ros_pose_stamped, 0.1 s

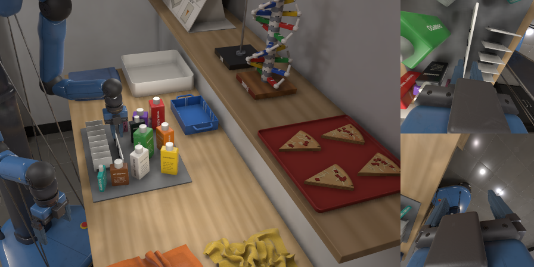R 439 -299 152, 0 0 -100, 0 -100 0, 94. L 294 223 126, 0 0 -100, -71 -70 0, 20. Base. Camera 1168 -848 1133, -33 73 -59, 90 44 4
right_pose: {position: {x: 0.4388, y: -0.2988, z: 0.1522}, orientation: {x: 1.000, y: 0.000, z: 0.000, w: 0.000}}
right_gripper: {position: 0.0940}
left_pose: {position: {x: 0.2940, y: 0.2233, z: 0.1260}, orientation: {x: 0.923, y: -0.384, z: -0.001, w: 0.000}}
left_gripper: {position: 0.0201}
base: {forward: 0.0000, left: 0.0000, turn_left: 0.000}

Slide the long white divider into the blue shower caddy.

right_pose: {position: {x: 0.4387, y: -0.2987, z: 0.1524}, orientation: {x: 1.000, y: 0.000, z: 0.000, w: 0.000}}
left_pose: {position: {x: 0.2931, y: 0.2250, z: 0.1003}, orientation: {x: 0.925, y: -0.380, z: -0.001, w: 0.000}}
